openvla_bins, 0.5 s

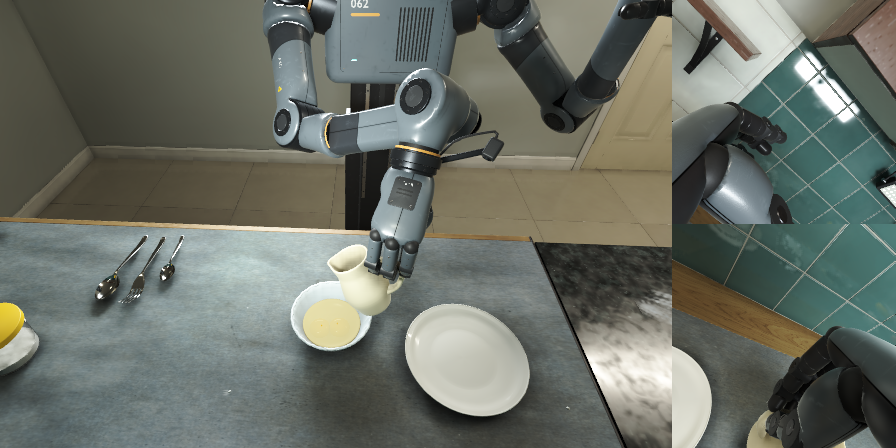R 95 59 539, 1 71 70, -41 64 -65, 1, tips 17 36 122, 24 52 123, 6 55 126, -14 60 120. L 368 -212 402, -94 29 -20, -35 -63 70, 96, tips 17 13 122, 29 -106 124, 6 -107 125, -18 -107 121. Camera 608, -1 -74 -68

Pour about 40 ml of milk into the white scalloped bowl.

145 126 145 118 115 65 0 128 128 128 128 128 128 128 127 127 128 128 128 128 128 128 128 128 128 255 128 128 128 128 128 128 128 128 128 128 128 128
